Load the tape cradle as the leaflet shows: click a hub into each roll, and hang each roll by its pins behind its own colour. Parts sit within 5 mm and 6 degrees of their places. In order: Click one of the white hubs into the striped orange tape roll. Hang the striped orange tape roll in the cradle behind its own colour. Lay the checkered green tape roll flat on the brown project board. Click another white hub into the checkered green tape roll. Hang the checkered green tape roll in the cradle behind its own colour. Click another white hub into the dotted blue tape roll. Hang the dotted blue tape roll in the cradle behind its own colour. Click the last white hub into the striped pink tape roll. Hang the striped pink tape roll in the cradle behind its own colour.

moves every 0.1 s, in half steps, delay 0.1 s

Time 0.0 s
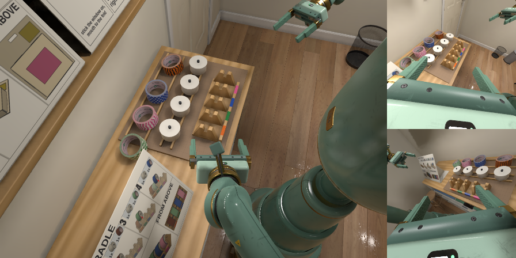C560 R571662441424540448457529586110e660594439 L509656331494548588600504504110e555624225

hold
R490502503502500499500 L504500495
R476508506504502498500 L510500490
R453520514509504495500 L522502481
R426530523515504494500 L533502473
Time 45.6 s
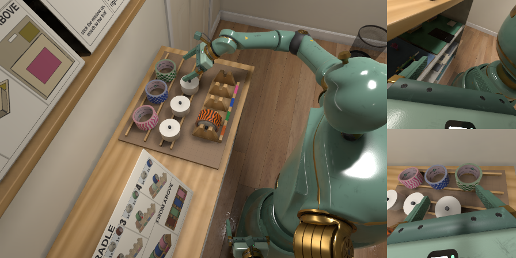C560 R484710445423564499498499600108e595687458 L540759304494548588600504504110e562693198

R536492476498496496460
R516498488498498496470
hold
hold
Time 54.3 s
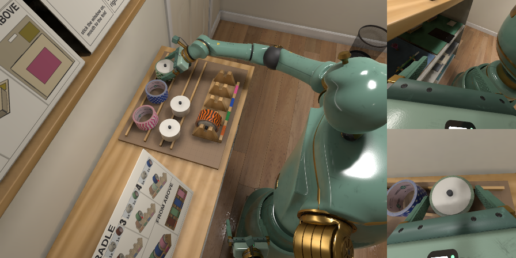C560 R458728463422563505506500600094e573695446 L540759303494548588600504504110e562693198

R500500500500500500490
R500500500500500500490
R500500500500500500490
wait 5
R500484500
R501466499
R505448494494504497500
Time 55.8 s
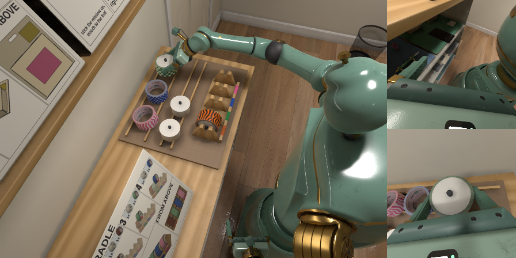C560 R461717460425566504513509599093e574691449 L540759303494548588600504504110e562693198

R532482465471522487500
R531482463468520487500
R531484463468520487500
R532482465470522486500
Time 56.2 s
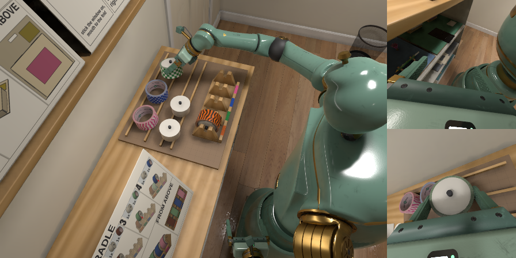C560 R468714453431573500530528591093e576689451 L540759303494548588600504504110e562693198

R534482463470522486500
R532482462470520486500
R532484462470520486500
R531482463468520487500
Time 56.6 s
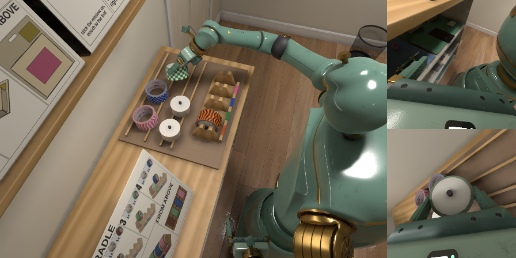C560 R474710445438578493547543577093e578687452 L540759303494548588600504504110e562693198

R531482463468520487500
R532482462470522486500
R532482462470522486500
R532482462470520486500
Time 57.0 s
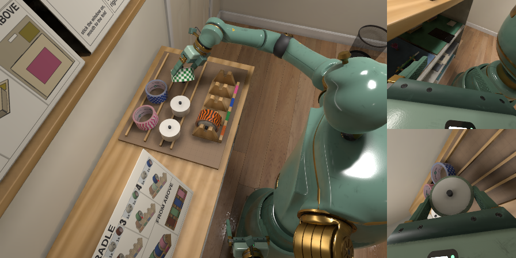C560 R481707437444581485562554557093e580687453 L540759304494548588600504504110e562693198

R532482462468520487500
R531480463470520489500
R531482463470520486500
R531480463470522486500e506514497
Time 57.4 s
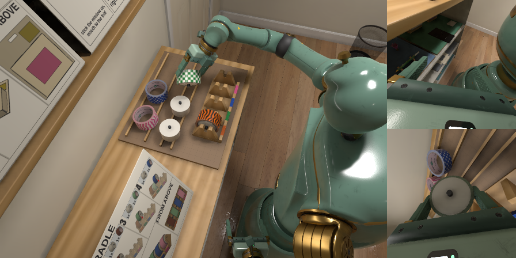C560 R487703429448581474574558534093e582688454 L540759304494548588600504504110e562693198

R531480463470522486500
R532482462470520486500
R535486462470520489500
R541492464470520489500
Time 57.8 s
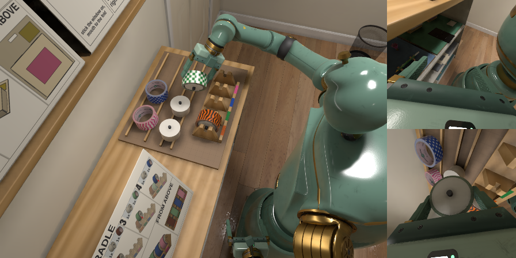C560 R494700421451579464583555508093e584690453 L540759303494548588600504504110e562693198

R547498467471520487500
R554508468471520487500
R557518471473518488500
R548520477478512491500
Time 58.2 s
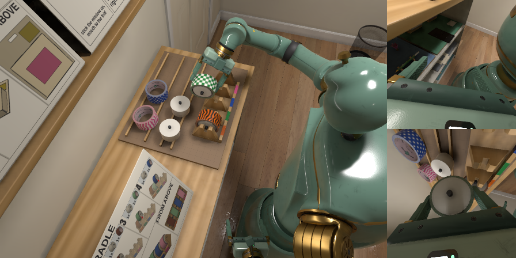C560 R503700414451575455587547484093e591696453 L540759303494548588600504504110e562693198

R533516484487508494500
R517508494
hold
R503500500499500499500
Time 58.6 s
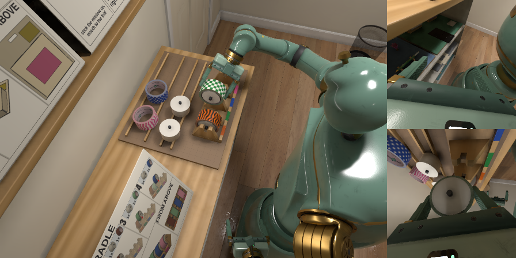C560 R511703410451572451587541472093e599700453 L540759303494548588600504504110e562693198

hold
hold
hold
R507514495
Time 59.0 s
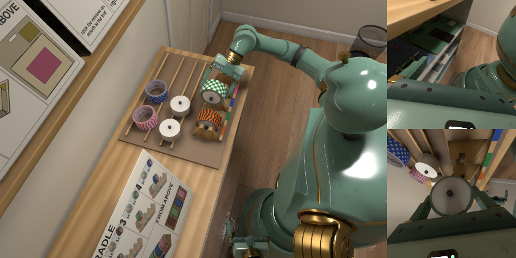C560 R511703410451572450587540472093e599700453 L540759303494548588600504504110e562693198

R513528495
R511528497
R507522498
R500524497
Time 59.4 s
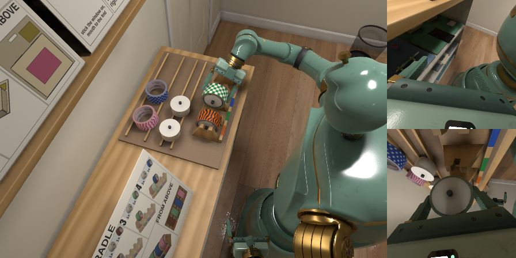C560 R513709409451572450587540472093e602702452 L540759304494548588600504504110e562693198

R498526496
R500520497
R501510499
hold
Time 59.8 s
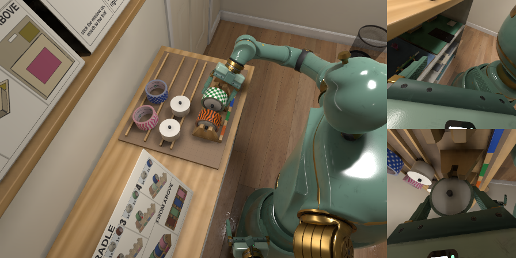C560 R512713409451572450587540472093e604704451 L540759303494548588600504504110e562693198

hold
hold
R501516501
R501532501
R501536501
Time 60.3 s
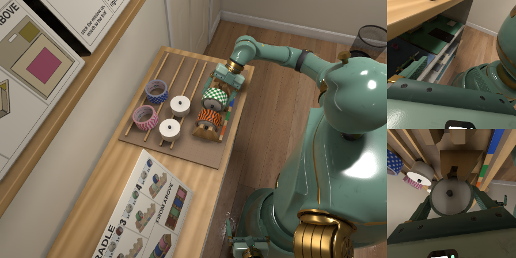C560 R513715409451572450587540472093e604705450 L540759303494548588600504504110e562693198

R501532501
R501526501
R501522499
R500516500e504512490
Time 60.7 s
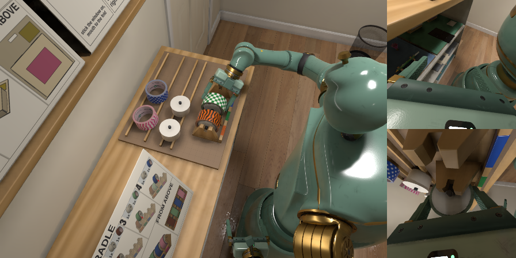C560 R513722409451572450587540472093e607707449 L540759303494548588600504504110e562693198

R501514501
R502508504
R502502507
hold
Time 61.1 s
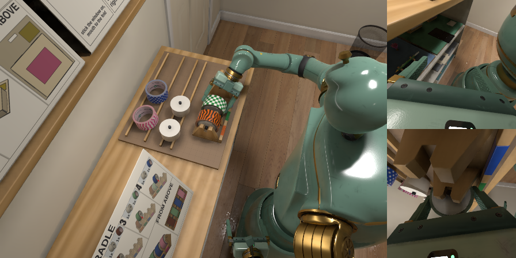C560 R513725409451572450587540472093e608709447 L540759303494548588600504504110e562693198

R503500506
R501500501
R500500497
hold
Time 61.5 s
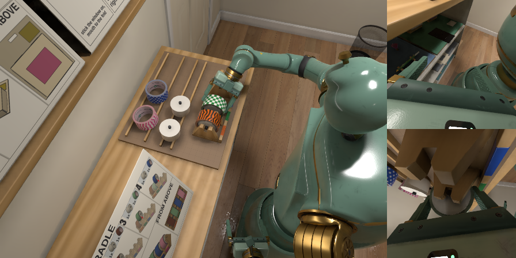C560 R513725410451571450587540472093e608709447 L540759303494548588600504504110e562693198

R500498497
hold
hold
R500500500499500501517
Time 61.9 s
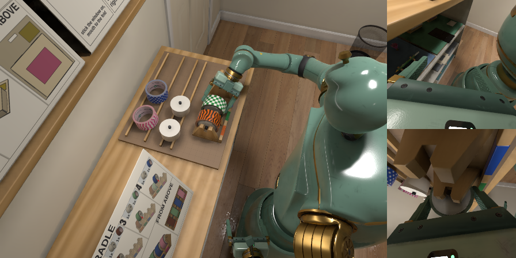C560 R513725409451572450587540472093e608709447 L540759303494548588600504504110e562693198

hold
R501500499500500500500
hold
hold
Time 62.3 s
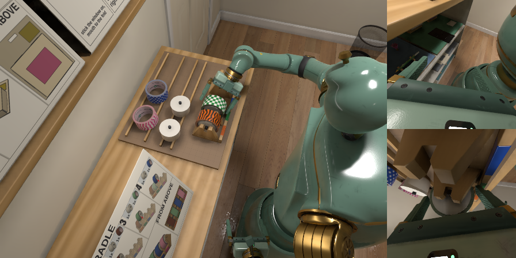C560 R512725409451571450587541472110e608709447 L540759303494548588600504504110e562693198

hold
hold
hold
hold
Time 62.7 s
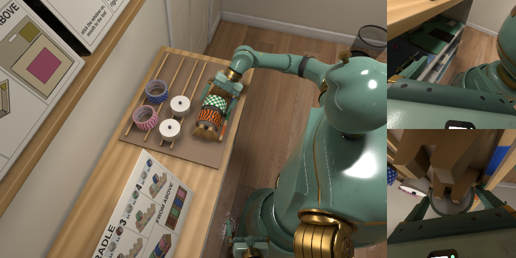C560 R513726409451572450587540472110e608709447 L540759303494548588600504504110e562693198

hold
hold
R506484503
R512464505500498500500
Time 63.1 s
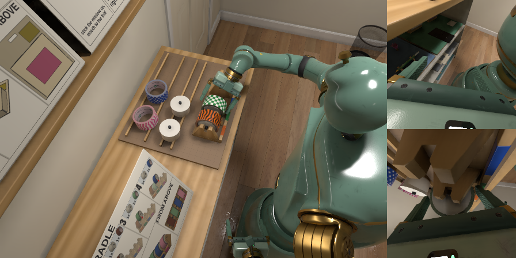C560 R513726409451572450587540472110e608709447 L540759303494548588600504504110e562693198

R522436509507494504500
R527416512512488508500
R526412513517480511500
R520420510522476515500
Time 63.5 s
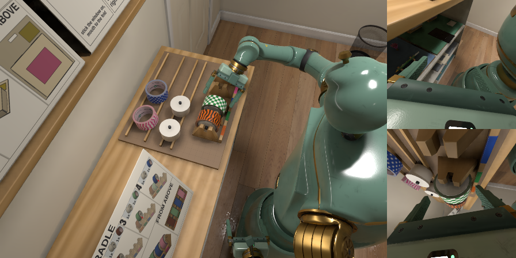C560 R517714411451573451587544478110e609702452 L540759304494548588600504504110e562693198

R512434508525474517500
R505450507523472516488
R495468506523472516500
R485484505525474517481
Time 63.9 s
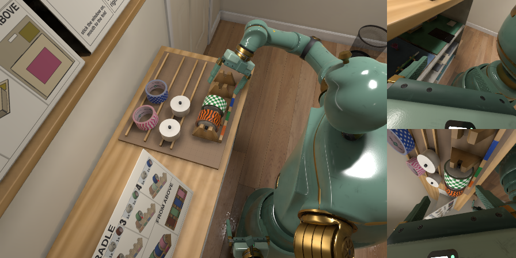C560 R520699413452576455584555503105e607692457 L540759303494548588600504504110e562693198

R477498501525474517500
R474506498523474516489
R472510498523474516500
R470510500525474517488
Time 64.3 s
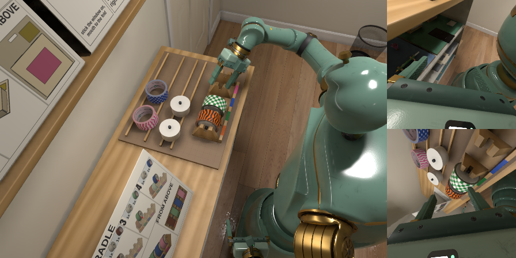C560 R515698413451578460573561530075e602690457 L540759303494548588600504504110e562693198

R470510500525474517500
R472510501525474517488
R470510500525474517500
R472510498526474516489
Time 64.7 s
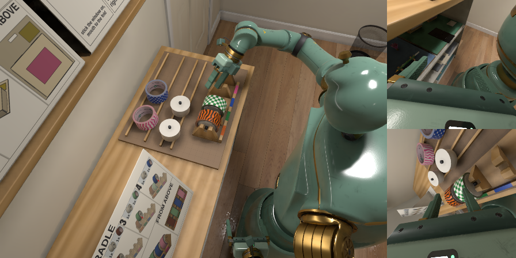C560 R509700414450579465558561554051e597689457 L540759303494548588600504504110e562693198

R472510498526476516500
R470508500525476517500
R470508500525474517500
R470510500525474517500
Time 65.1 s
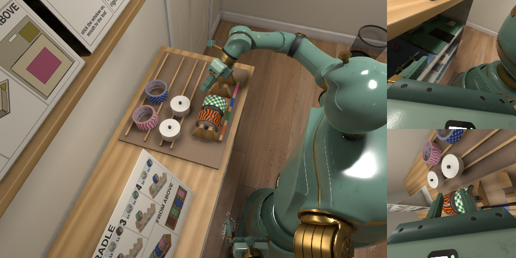C560 R502703413447579470539554575040e592689456 L540759303494548588600504504110e562693198

R472510498525474517500
R472508498525474517500
R472508498523474516500
R470510500523474516500
